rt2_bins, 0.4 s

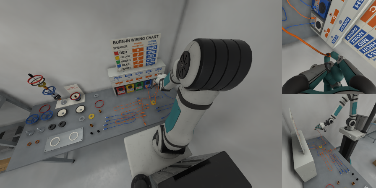R 543 -208 340, 79 -34 -51, 32 -49 81, 24, tips 0 36 65, -14 13 85, 10 5 141, -11 6 142, 15 3 79. Base. Camera 11 162 918, 57 -20 -80, -33 -94 0

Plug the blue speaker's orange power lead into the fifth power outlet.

0 113 70 157 114 126 127 241 128 128 128 128 128 128 128 128 128 128 128 128 128 128 128 128 128 128
